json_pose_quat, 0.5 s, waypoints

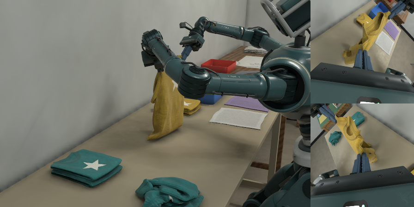R 541 -138 337, 17 72 -67, 88 -41 -22, 3. L 540 110 336, 18 -72 -67, -88 -42 22, 3. Base. Camera -110 1513 676, 41 -86 -30, -90 -43 0
{"right": {"position": [0.541, -0.138, 0.337], "rotation": [0.298, -0.794, -0.452, -0.278], "gripper": 0.003}, "left": {"position": [0.540, 0.110, 0.336], "rotation": [0.297, 0.793, -0.451, 0.280], "gripper": 0.003}, "base": [0.000, 0.000, 0.000]}

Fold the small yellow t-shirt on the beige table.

{"right": {"position": [0.599, -0.133, 0.416], "rotation": [0.245, -0.725, -0.523, -0.375]}, "left": {"position": [0.598, 0.115, 0.414], "rotation": [0.244, 0.727, -0.519, 0.377], "gripper": 0.002}}
